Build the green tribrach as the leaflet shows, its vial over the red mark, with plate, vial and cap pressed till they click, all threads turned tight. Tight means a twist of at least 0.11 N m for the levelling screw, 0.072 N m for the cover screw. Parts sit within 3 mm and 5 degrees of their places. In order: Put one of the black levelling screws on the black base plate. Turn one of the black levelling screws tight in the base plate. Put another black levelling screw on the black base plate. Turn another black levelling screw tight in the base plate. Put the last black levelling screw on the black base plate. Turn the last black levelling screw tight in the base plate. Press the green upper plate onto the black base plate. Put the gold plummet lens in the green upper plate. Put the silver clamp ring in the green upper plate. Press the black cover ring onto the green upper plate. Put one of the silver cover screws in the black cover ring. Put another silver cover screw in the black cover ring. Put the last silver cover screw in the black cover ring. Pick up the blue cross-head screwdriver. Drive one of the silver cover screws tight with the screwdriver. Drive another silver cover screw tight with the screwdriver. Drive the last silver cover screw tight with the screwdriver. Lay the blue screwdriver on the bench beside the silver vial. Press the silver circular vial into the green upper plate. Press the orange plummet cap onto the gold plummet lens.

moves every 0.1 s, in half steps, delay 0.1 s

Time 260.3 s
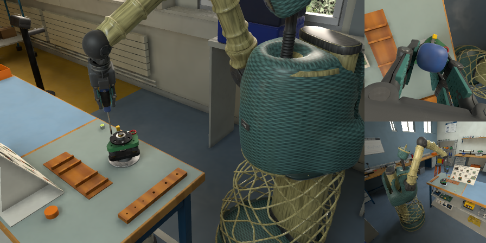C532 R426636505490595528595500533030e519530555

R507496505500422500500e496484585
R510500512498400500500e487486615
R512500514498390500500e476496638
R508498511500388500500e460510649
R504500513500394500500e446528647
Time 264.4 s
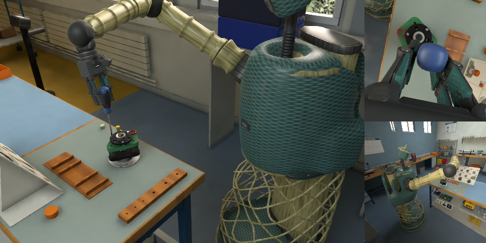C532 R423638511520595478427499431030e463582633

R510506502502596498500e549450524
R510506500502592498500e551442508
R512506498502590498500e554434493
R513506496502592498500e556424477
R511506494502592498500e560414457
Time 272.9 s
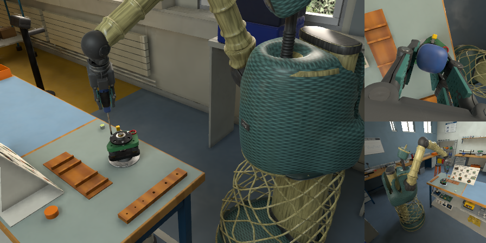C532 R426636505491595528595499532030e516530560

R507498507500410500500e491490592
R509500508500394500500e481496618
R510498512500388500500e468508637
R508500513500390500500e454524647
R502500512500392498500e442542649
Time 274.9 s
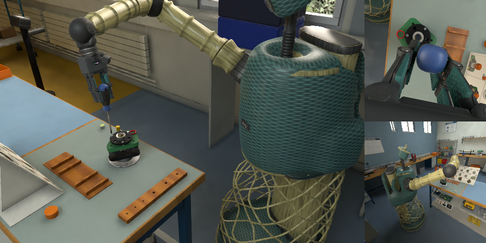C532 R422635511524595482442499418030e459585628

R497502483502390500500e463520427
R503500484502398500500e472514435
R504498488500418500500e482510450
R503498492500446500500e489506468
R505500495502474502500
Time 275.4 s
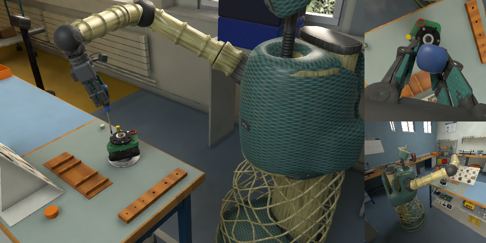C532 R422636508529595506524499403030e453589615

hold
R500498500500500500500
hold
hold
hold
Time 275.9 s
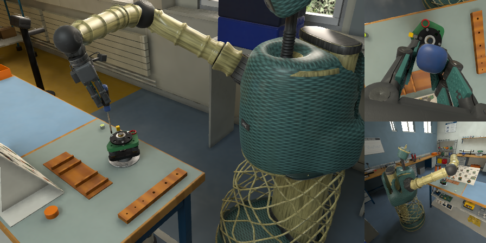C532 R422636507528595510535500406030e452589613

R502506498
R502512498
R500514500
R500512500500504500500
R502506502500524500500
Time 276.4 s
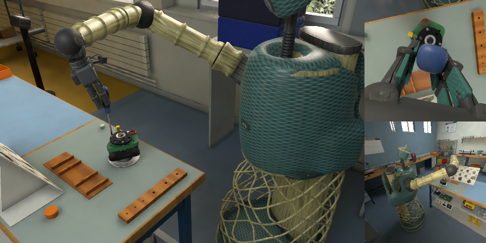C532 R422638507528595510534500406030e452589613

R501504506500550500500
R501506508500578500500e516496549
R502506511500598500500e524492563
R504506511500604500500e532482566
R506506511500606500500e538476565
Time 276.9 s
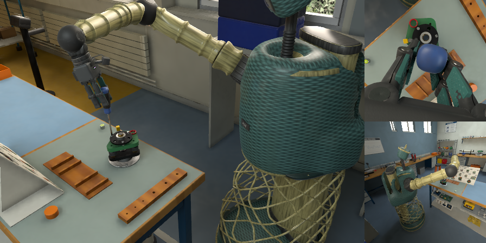C532 R422638509529596493479499402031e456588623

R507506509500604498500e541472557
R507506507500600498500e545464546
R508506501502598498500e545458534
R510506502502596498500e547452522
R510506500502594498500e549442510
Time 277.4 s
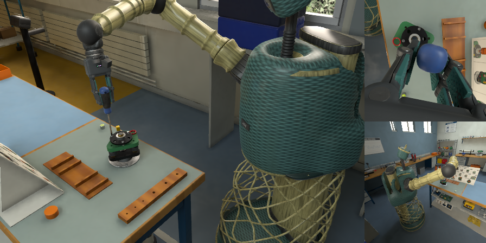C532 R424638511510595472407499462031e468579638

R511506498502592498500e551434496
R511506496502592498500e554424478
R511506496502592498500e557416461
R511506496500592498500e560412443
R509506493500592498500e563410421
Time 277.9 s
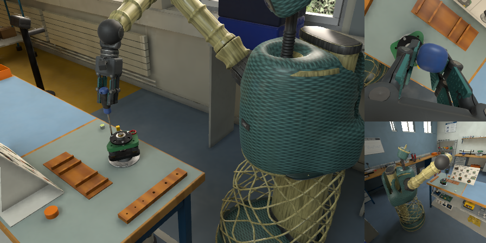C532 R427638511484595473412499548030e482560636

R508504491503594496500e567410399
R508504487503598496500e566414381
R506504489501602496500e566424367
R504504486500606498500e563438358
R500504486500612498500e554454353
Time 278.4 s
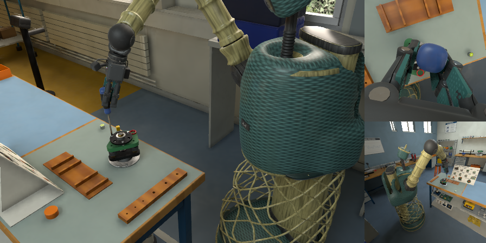C532 R428638509470595496484499599030e502536608

R496504485500614498500e544470353
R493504491498616498500e535486360
R491504494498616500500e525498372
R493504495500602502500e513508395
R493504493504578503500e507510422
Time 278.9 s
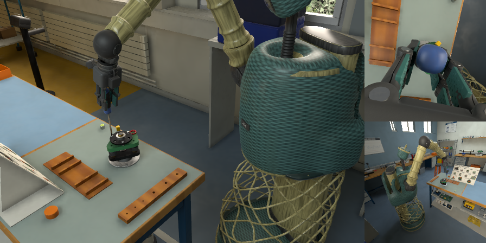C532 R427638506486596525585499552031e512530566

R496498497502546502500
R500488502500512502500
R504480503500484502500
R508484499502460502500
R508492499502434500500e500490561
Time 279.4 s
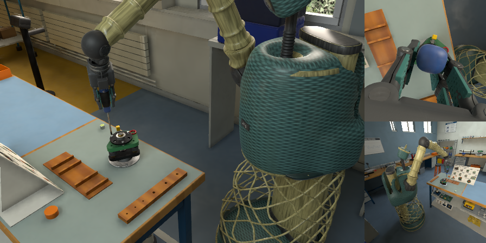C532 R426636506490596528593499536030e514530564

R509498506500408500500e488492597
R508500515498394500500e480498622
R508498515498388500500e468512637
R506500511500388500500e452528644
R500502510500392498500e440546642
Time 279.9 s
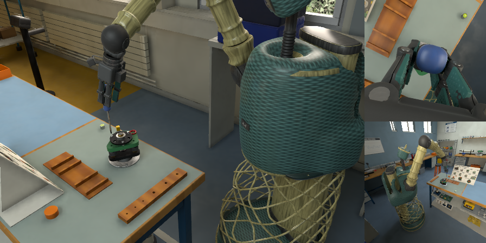C532 R429635508471595508525499597030e507531597

R496502512500396498500e433564639
R498500512500400500500e428576630
R496500510500402500500e429584614
R495502507500406500500e430590594
R489502506500408498500e433592576
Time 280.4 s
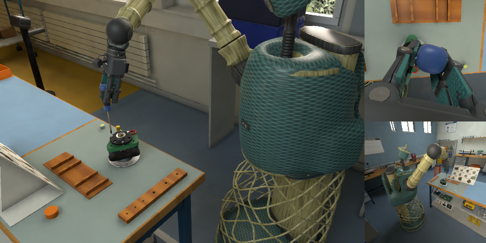C532 R428635511477595481434499575030e489552630

R489500504500410498500e436588557
R491500503500410500500e439582539
R492502501500410500500e444574523
R490502498500408500500e444568505
R490502496500408500500e447560489
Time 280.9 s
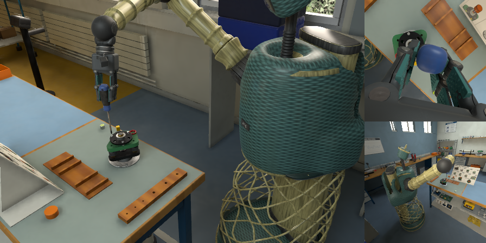C532 R425635512500596471400499498030e472574639

R491500494500406500500e449550476
R491498494500404500500e452542460
R491500491500400500500e454536448
R494502487502396500500e455530438
R496500485502394500500e459524430
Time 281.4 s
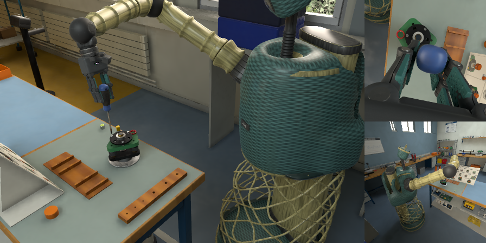C532 R422636511524595482442499418030e459585629

R499500484502390500500e463520427
R501500484502396500500e470516432
R502500486502418500500
R503500494500446500500
R502498498500474500500
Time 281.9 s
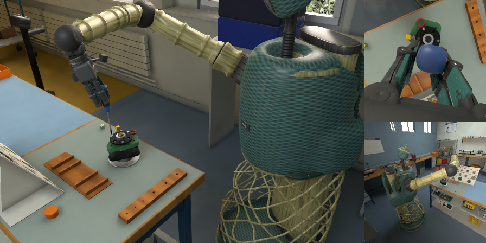C532 R422636507529595507524499403030e453589615

hold
hold
hold
R502506498
R502512498
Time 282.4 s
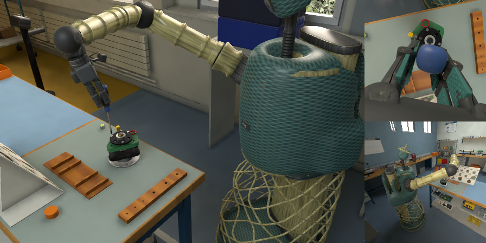C532 R422636507528595510535499406030e452589613

R500514500
R500510500500504500500
R502506502500522500500
R501504504500546500500e508500528
R501506506500574500500
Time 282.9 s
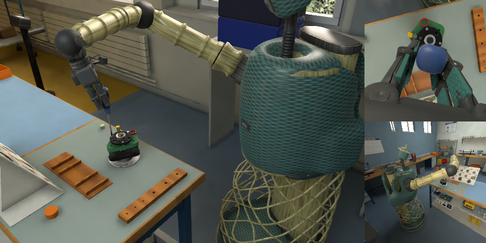C532 R422638508529596506523500403030e453589616

R502506512498596500500e523490560
R504506511500606500500e531486570
R504506511500606498500e536480565
R507506507500604498500e541472557
R507506507500602498500e545466550
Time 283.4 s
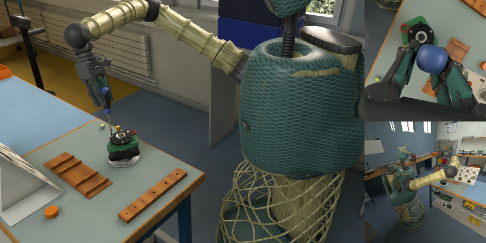C532 R423638510524595482444498417031e459586630

R507506505500598498500e545460538
R508506501502594498500e545454525
R510506500502594498500e547444510
R511506498502592498500e551436498
R511506496502592498500e552426480
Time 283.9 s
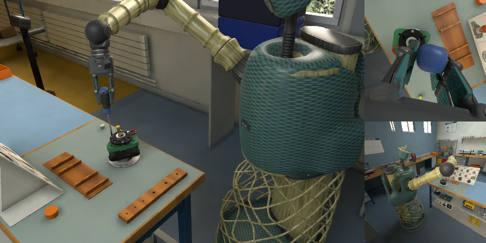C532 R425638512498595469400499504031e475570640

R511506496502592498500e555418462
R511506494502592498500e560412445
R507506495501594496500e560410427
R507506493501592496500
R506504491503580496500e553426409
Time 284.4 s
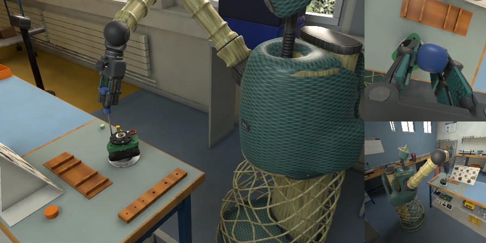C532 R427638511475595481439500579030e492546624

R503504492503564496500e539450421
R505496497500536498500e523474457
R504486501500506498500
R503482505500480498500
R499486504500458498500
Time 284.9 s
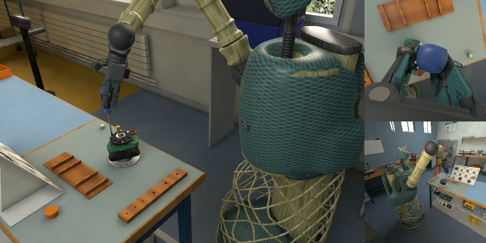C532 R428637509470595493472499596030e498540614

R495496505500438498500e452558573
R493500507500420498500
R492502511498410500500
R493502507498408500500e437590567
R491500503500408500500e436588546
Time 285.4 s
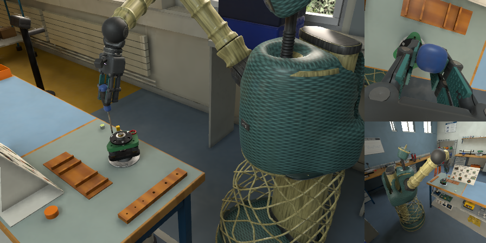C532 R427636512484596475415499553030e482561636

R490502500500410500500e439580527
R490502498500410500500e446570509
R492500499500422500500e456554497
R494500497500440500500e467538491
R499500496500464500500
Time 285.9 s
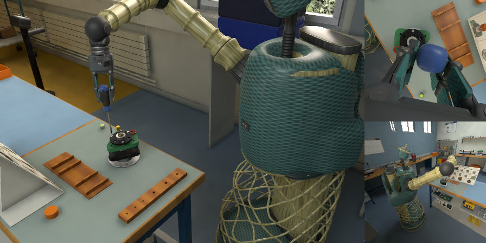C532 R425636512505596471402499481030e471576639

R500500498500486500500
hold
hold
R501500496498500500500
R502502498494500499500
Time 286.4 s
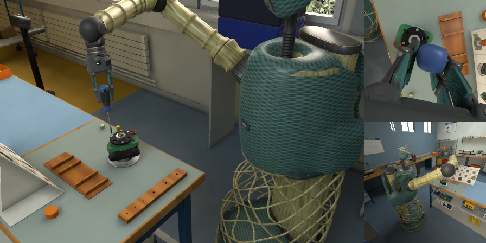C532 R424636512510595472406499465030e468579638

R502504500
R502506500
R500506498
R500506498
R502508500
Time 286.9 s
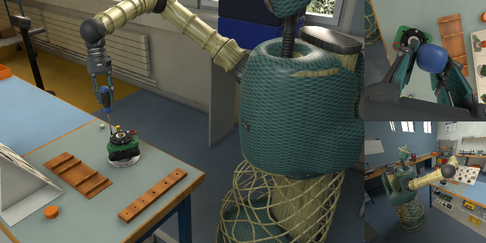C532 R424637511510595469406499465030e468580640

R502510500500504500500
R502508498500524500500
R506506501500548500500
R508506501500568500500e535460510
R508506501500582498500e543446499
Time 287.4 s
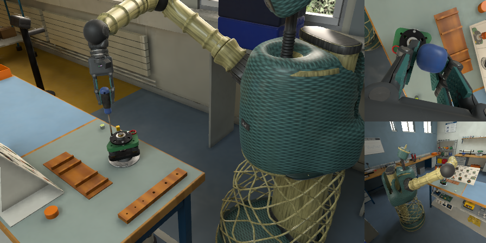C532 R425638512504595468401499484031e471577641

R509506495502588498500e550430480
R509506495502588498500
R509506493502588498500
R508506491503588496500e559408424
R508504491503590496500e559410408
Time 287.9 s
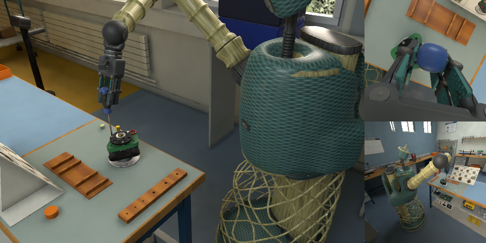C532 R427638511479594473420499560031e485558635

R508504489503594496500e562412391
R508506489500598498500e565418373
R506504487500604498500e563430360
R500504486501606496500e554448353
R496504485501606496500e543466357
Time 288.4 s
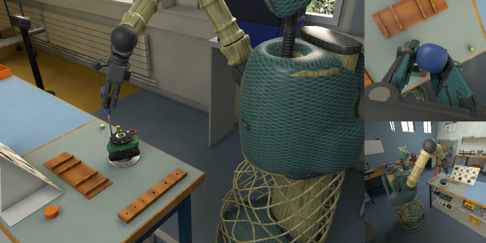C532 R429638509466594500498500600031e503535605

R497504491498590500500e531482385
R499504496498566502500e519492420
R498504500498538502500
R500504500
hold
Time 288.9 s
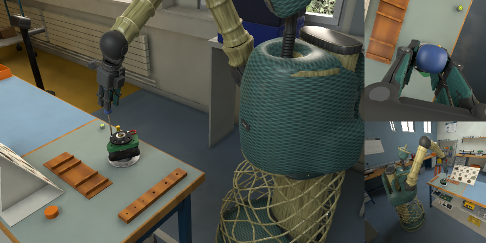C532 R428638507475595520562500579030e511530579

hold
R500502500500492500500
R500500502500482500500
R500490502500484500500
R500482500500486500500
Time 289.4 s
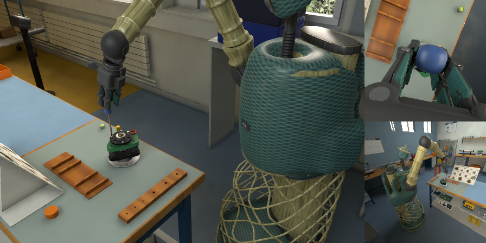C532 R428638507473595518556500583030e511529582

R502480500502472500500e493502541
R506482503502450500500e485508570
R506484511500424500500e475518607
R511482518498406500500e462534638
R515488519498400500500e452552648
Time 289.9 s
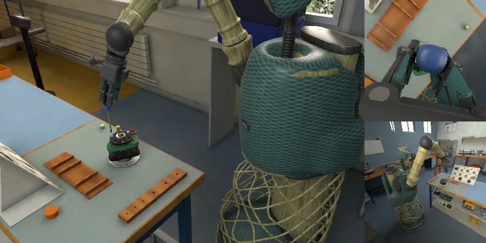C532 R429634508468595508520499598030e508531597

R518494517500400500500e443570641
R514500516500402498500e439584628
R514500514500404498500e435592613
R516500515500404500500e436596595
R514500514500406500500e440594573
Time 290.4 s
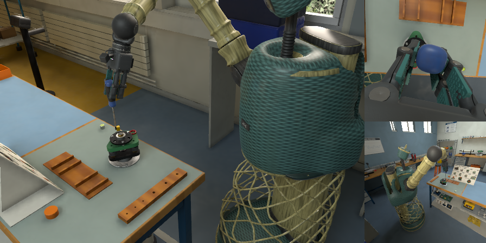C532 R433632512476595478432499573030e493551634

R511502510500408498500e443590554
R509502508500408498500e444580531
R509502506500406498500e447570516
R510502504500404498500e449562500
R510508500502402498500e448554483
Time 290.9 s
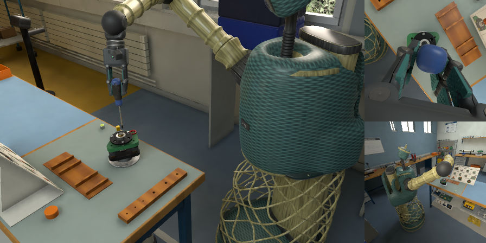C532 R437632516505595468401499483030e475577648

R511510496502404500500e448544469
R503512494500418498500
R499514494500436498500
R499508496500462500500
R502502498
